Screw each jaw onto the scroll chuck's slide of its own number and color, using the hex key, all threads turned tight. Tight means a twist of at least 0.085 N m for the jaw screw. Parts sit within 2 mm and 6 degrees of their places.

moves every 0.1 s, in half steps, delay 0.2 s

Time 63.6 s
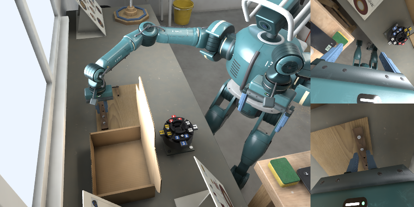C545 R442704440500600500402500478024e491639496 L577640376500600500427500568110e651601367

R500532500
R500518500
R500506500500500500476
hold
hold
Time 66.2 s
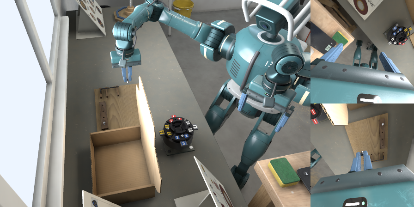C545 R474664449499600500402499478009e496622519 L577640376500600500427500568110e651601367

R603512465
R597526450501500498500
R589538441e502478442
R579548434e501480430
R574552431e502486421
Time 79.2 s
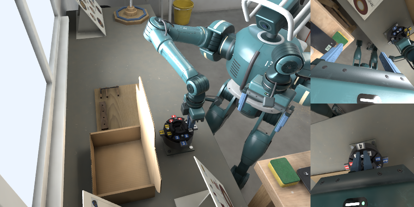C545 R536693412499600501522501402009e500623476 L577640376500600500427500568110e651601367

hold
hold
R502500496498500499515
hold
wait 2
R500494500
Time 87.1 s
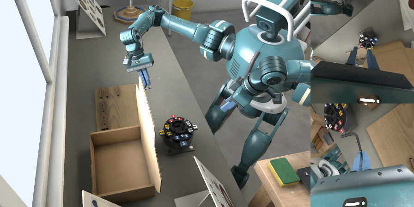C545 R492677455532590470406535505005e499640541 L558648397469591528443507418028e650594373

R574488447469462503500 L472510530541438488500e490504497
R572486446468462505500 L474510531542440486500
R573486444467462507500 L475510530543442484500
R572486443467464507500 L473508529543444484500
R570486447467466507500 L476508528543448484500
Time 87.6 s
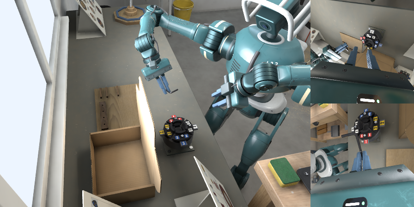C545 R514673438543581460414525456005e497638534 L550651407457581540506546412028e647593374

R562488452469470506500e489494465 L479508527543454484500
R547490464477478506500e493492476 L482506520532466488500
R530494478485486503500e496494482 L489504512521478491500
R515498490
R504500497497500501500 L499500502503498499500
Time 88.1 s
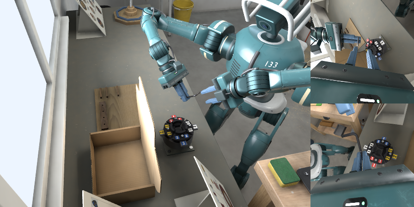C545 R532670424551572453430503428005e494636525 L544653414449572547548570447028e643592376

R498500499
hold
hold
hold
L494506506
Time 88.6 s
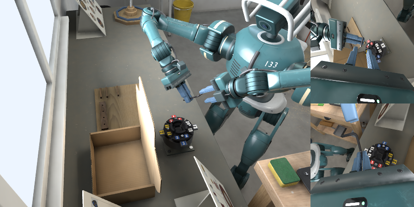C545 R534670423552570451432500427005e494635524 L543654414448570548552571452028e643592376

L488514514
L480522521498502499500
L476528523
L473532524
L477532522
L482526517
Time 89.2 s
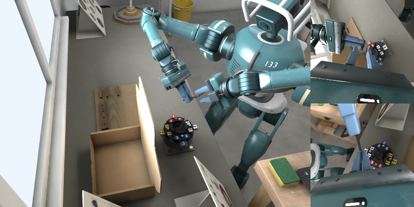C545 R534670423552570451432500427005e494635524 L539658419449571548552570451028e637592377

L486518513
hold
L499502502
L500500500499500502472
hold
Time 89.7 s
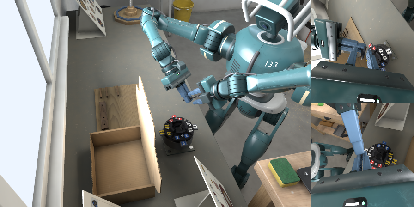C545 R534670423552570451432500427005e494635524 L535664423449571548552570451028e629594378

hold
hold
hold
hold
hold
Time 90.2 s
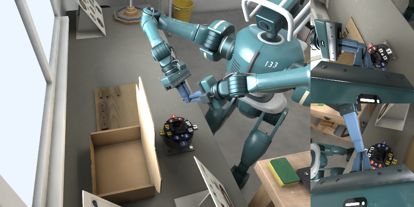C545 R534670423552570451432500427005e494635524 L535664423448571548551571451005e629594378

hold
R500500500500500500523
hold
hold
hold
hold
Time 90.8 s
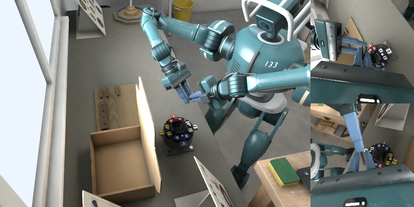C545 R534670423552570451432500427023e494635524 L535664423448571548551571451005e629594378

hold
R495494504
R486482513
R485480515
R493488508 L500500500e501516482
Le502530467
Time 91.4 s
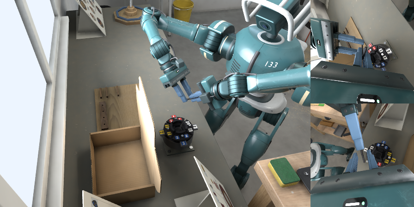C545 R532667425552570451432499427028e494635525 L535664423448571548551571451005e629594378

Le503534465
Le502536467
Le500540466
Le500542466
Le497548467
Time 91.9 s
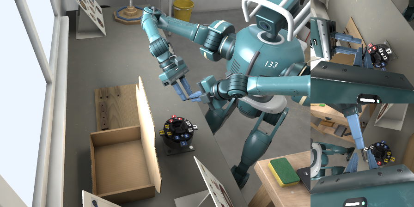C545 R532667425552570451432500427028e494635526 L535664423448571548551571451005e630601370

L500502500e497552469
Le494556469
Le493560471
Le492564473
R494494506 L501498498e492562477
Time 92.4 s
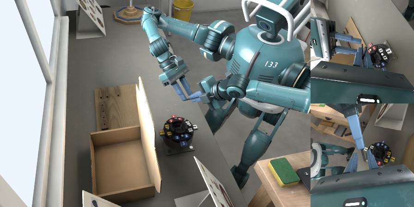C545 R532667425552570451432500427028e494635526 L535664423448571548551571451005e629614361

R473468529 L507490490e503534486
R452446556 L513482484500496496500e512502495
R445446581 L511478483502480476500e501470512
R444458595 L501484482502462458500
R445466598500498500500 L482504490500448445500
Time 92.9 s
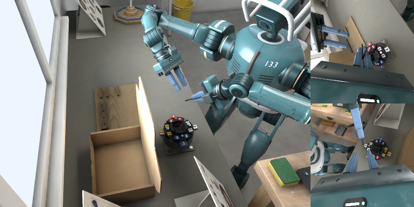C545 R524659434552570451432499427028e496636532 L537661420449572547555569453005e630625356

R452472590 L468524501497438439500
R466480568 L461532504494432440500
R479490543 L460530503490428447500
R490496518 L461528501483424452500
L464528503480424457500
